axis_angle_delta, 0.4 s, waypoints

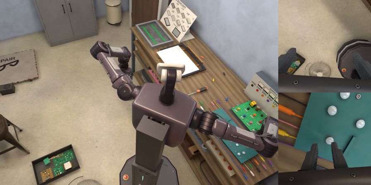R 355 -584 821, 0 0 -100, 15 99 0, 26. L 439 455 897, 0 0 -100, 0 -100 0, 110. Base. Camera -593 -146 2223, 56 26 -78, 44 -90 2

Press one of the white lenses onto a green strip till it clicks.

right position: -0.1 1.2 -0.3; rotation: 0.98 0.07 -0.20 0.1
left position: 0.0 0.0 0.0
base: 0.0 0.0 0.0
